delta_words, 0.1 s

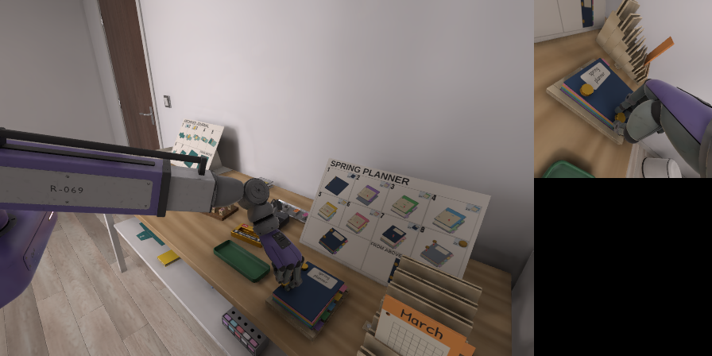R 49 464 456, -5 100 -8, 75 -1 -66, 12, tips 15 34 122, 23 60 122, 5 61 123, -8 29 64, -17 31 57. Base. Camera 517, 0 38 92, 100 -1 0

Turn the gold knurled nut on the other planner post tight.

R right 2 up 1 near 2 tipnear 1 cw 31 close 12t502516494i499493498m500490496r500500499l500500501 B500500500
